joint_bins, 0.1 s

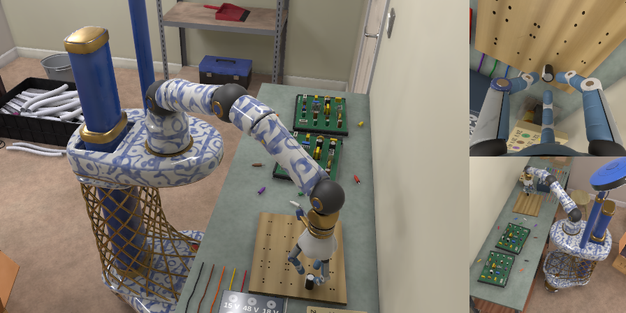R joints 36 63 0 50 -1 68 -40, 564 -371 76, -1 0 -100, 100 7 -1, 32, tips 0 -24 146, 20 12 146, -21 12 146. Torso joints 539. Base. Camera 519 -1059 940, -17 78 -61, 98 22 0

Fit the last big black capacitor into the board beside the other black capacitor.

129 128 128 130 128 126 127 57 128 128 128 128 128 128 128 128 128 128 128 128 128
